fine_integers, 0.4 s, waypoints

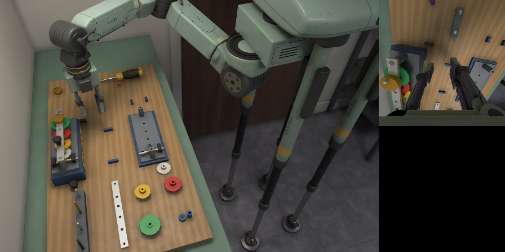R 689 -87 111, -1 1 -100, -99 -14 0, 37. Base. Camera 634 658 791, -22 -63 -74, -95 33 1
68925,-8727,11052,-23707,20564,165,3684,0,0,0

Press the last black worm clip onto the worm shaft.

73183,-12676,8369,-19875,24279,34,3684,-7,-5,1
